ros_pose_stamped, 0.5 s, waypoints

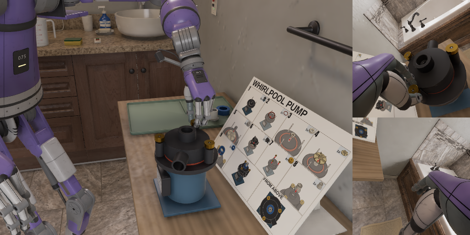R 392 -344 222, 0 0 -100, 100 0 0, 96, tips 15 -12 123, 21 106 124, 4 106 125, -13 107 122. L 534 132 201, 0 1 -100, -77 63 1, 15, tips 22 -32 124, 23 -64 125, 5 -60 124, -10 -42 56. Base. Camera 828 -572 596, -40 80 -45, 89 45 1
right_pose: {position: {x: 0.3920, y: -0.3440, z: 0.2220}, orientation: {x: 0.707, y: 0.707, z: 0.000, w: 0.000}}
right_gripper: {position: 0.0960}
right_thumb: {thumb_x: 0.0150, thumb_y: -0.0120, thumb_z: 0.1231}
right_index: {index_x: 0.0211, index_y: 0.1056, index_z: 0.1242}
right_middle: {middle_x: 0.0040, middle_y: 0.1063, middle_z: 0.1253}
right_ring: {ring_x: -0.0125, ring_y: 0.1067, ring_z: 0.1216}
left_pose: {position: {x: 0.5339, y: 0.1323, z: 0.2013}, orientation: {x: 0.429, y: -0.903, z: -0.003, w: 0.001}}
left_gripper: {position: 0.0153}
left_thumb: {thumb_x: 0.0220, thumb_y: -0.0317, thumb_z: 0.1239}
left_index: {index_x: 0.0230, index_y: -0.0642, index_z: 0.1251}
left_middle: {middle_x: 0.0050, middle_y: -0.0598, middle_z: 0.1238}
left_ring: {ring_x: -0.0099, ring_y: -0.0419, ring_z: 0.0564}
base: {forward: 0.0000, left: 0.0000, turn_left: 0.000}

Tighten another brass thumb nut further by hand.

right_pose: {position: {x: 0.3914, y: -0.3445, z: 0.2217}, orientation: {x: 0.707, y: 0.707, z: 0.000, w: 0.000}}
left_pose: {position: {x: 0.5330, y: 0.1292, z: 0.2026}, orientation: {x: 0.222, y: -0.975, z: 0.003, w: 0.000}}
left_gripper: {position: 0.0000}
left_thumb: {thumb_x: 0.0102, thumb_y: -0.0490, thumb_z: 0.1177}
left_index: {index_x: 0.0221, index_y: -0.0511, index_z: 0.1211}
left_middle: {middle_x: 0.0063, middle_y: -0.0545, middle_z: 0.1219}
left_ring: {ring_x: -0.0099, ring_y: -0.0431, ring_z: 0.0557}
base: {forward: -0.0001, left: 0.0001, turn_left: 0.000}
